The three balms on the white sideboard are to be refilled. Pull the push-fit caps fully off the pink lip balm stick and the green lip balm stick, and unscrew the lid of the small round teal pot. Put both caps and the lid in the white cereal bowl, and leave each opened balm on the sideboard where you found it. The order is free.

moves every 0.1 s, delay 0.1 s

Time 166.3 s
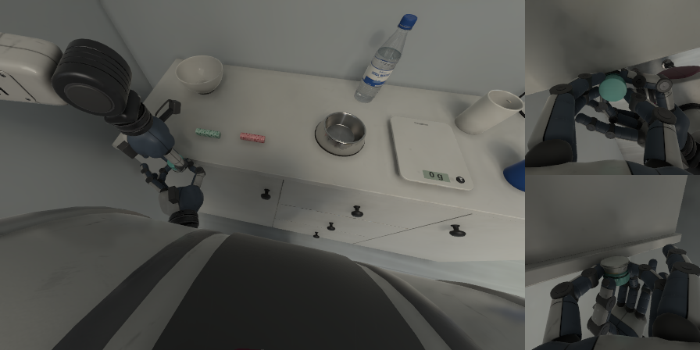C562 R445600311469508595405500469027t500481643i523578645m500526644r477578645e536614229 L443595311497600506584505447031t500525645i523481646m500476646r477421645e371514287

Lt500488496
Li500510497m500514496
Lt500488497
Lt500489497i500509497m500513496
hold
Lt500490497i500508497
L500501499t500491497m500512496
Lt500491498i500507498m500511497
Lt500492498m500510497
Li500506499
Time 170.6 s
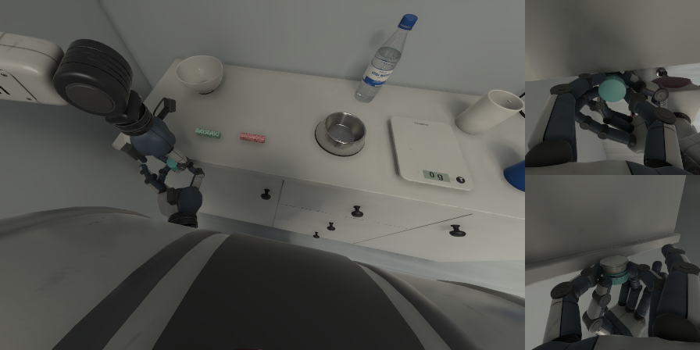C562 R445600310470509595405500470029t500479644i523577645m500526646r477577645e535614229 L443595311497600505593505464030t500524644i523482646m500476646r477422645e371513287

Rt500511496m500484497
L500500499
R501500503t500508497m500488498 L500500499499500500500
R499500499t500503499m500496499 L500500498499505500500
R497500495t500499500m500501500 L500499497500509500500
R497500495t500498500m500502500 L500499496500509500500
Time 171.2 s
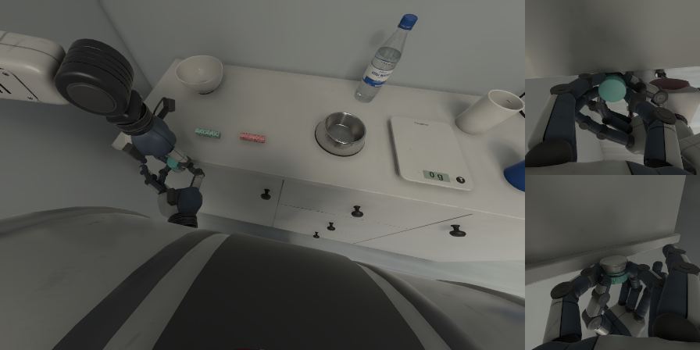C562 R445600310470509595405500470029t500478644i523578645m500525646r477577645e535614228 L443595310497600505593505463030t500524644i523482646m500476646r477422645e372513287

Rt500497500m500504500 L500499498500507500500
Rt500496500m500505500 L500499499499511500500
Rt500491500i500512493m500505500r500512494 L500499500499516500500e498503498
R499501500t500490500i500518489m500502500r500514492 L500500500500518500500
Rt500493500i500519488r500514492 L499500500500518501500
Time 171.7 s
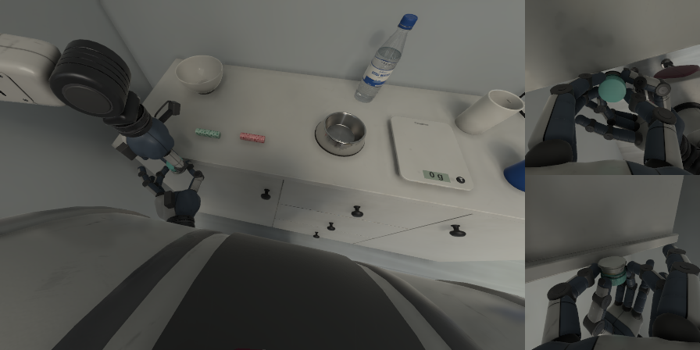C562 R444600308471509595404500471039t500473645i523578645m500530646r477578645e534614228 L443595309498600505585505447030t500524644i523482646m500476646r477422645e371514286

R500502500t500498500i500514491r500513491 L499500501500518501500
R500502500i500509494r500510493 L499500501500518501500
R500502500r500509493 L499500500500518500500
Ri500502498 L499500500500518500500
R500501500 L499500501499518501500
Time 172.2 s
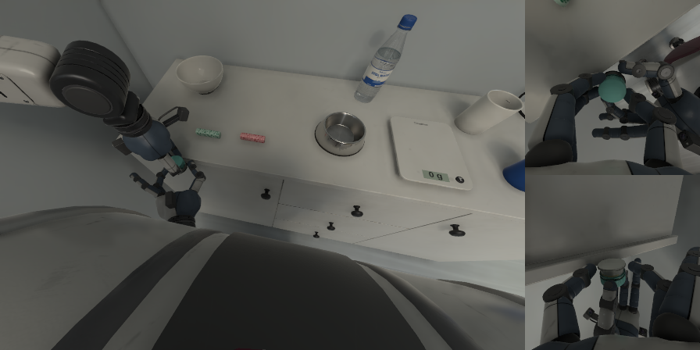C562 R444601309471509595404500471047t500466645i523601631m500531646r477599632e534614228 L443595310498600506559505420030t500524644i523482646m500476646r477422645e370515286

Ri500503497 L500500501499518501500
L500500501500518500500
L499499501500516500500e498505498
L499499501500510501500
L500500501
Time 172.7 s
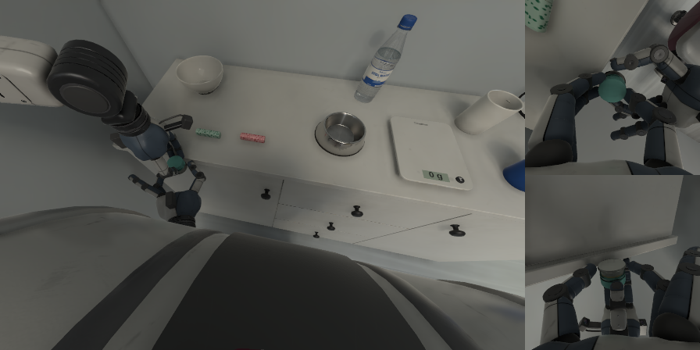C562 R444601309471509595404500471047t500467645i523600631m500531646r477602630e534614228 L442594310499600505530505405030t500524644i523482646m500476646r477422645e369515285

hold
hold
Rt500504500i500502498m500497500
Rt500505500m500496500
Rm500496500
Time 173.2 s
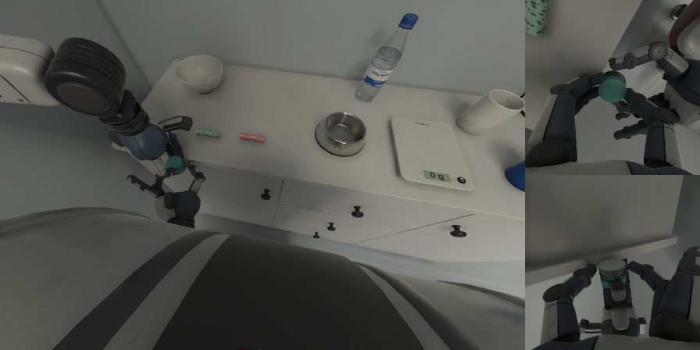C562 R444601308471509595404500471045t500467645i523600631m500531646r477602630e534614227 L442594310499600505527505404030t500524644i523482646m500476646r477422645e369515285

Rt500505500i500503497m500496500
Rt500505500m500496500
Rt500505500m500496500
Rt500501500m500501500
Rt500512496i500502498m500482494r500498502
Rt500525490i500499501m500463483r500494505
